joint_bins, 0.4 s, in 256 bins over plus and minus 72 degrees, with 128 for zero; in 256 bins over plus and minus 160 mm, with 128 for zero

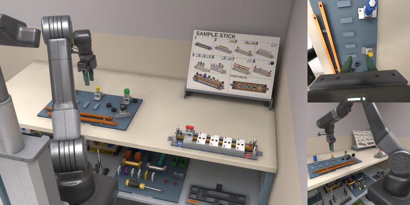R joints -25 42 67 0 72 -65, 609 179 136, 0 -1 -100, 100 -1 0, 40. Torso joints 466. Base. Camera -699 -518 933, 81 23 -54, 26 -96 -1

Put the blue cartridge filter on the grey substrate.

116 144 100 128 140 140 94 128 128 128 128
